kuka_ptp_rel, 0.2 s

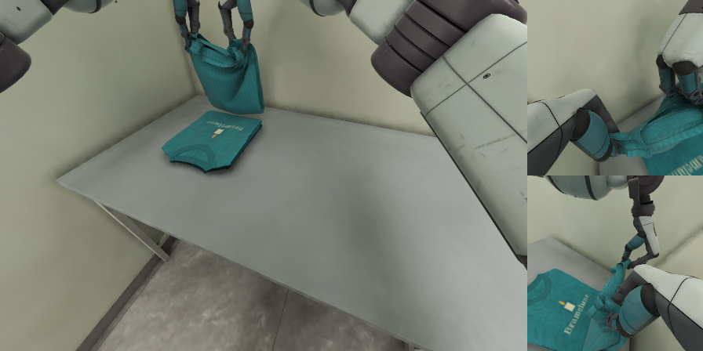R joints 137 5 -70 41 99 -79 -29, 952 109 1105, 0 -1 -100, 40 92 -1, 6, tips 26 40 153, 30 66 155, 6 66 154. L joints 140 31 -79 47 88 -74 -3, 1026 281 1109, -1 1 -100, -94 34 1, 3, tips 16 -39 154, 26 -62 154, 6 -61 155. Torso joints 270. Base. Head 2 46. Camera 261 3 1220, 70 3 -72, 4 -100 0

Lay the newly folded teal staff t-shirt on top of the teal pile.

R: PTP_REL {A1 -0.43, A2 0.17, A3 -0.02, A4 0.75, A5 -0.27, A6 0.36, A7 0.41}
R: GRIP(0.0)
L: PTP_REL {A1 -0.30, A2 0.34, A3 0.07, A4 0.44, A5 -0.10, A6 0.19, A7 0.06}
L: GRIP(0.0)
